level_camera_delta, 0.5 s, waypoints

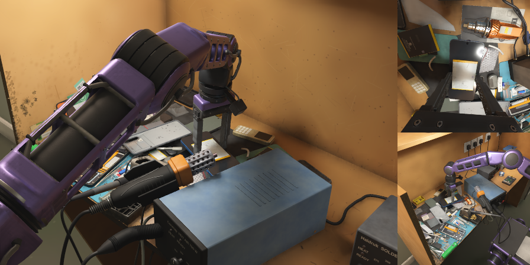R 30 670 981, -4 100 6, -88 -1 -48, 56. Camera 1493, 0 54 84, 100 -1 0

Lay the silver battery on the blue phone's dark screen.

R500499499500500500511
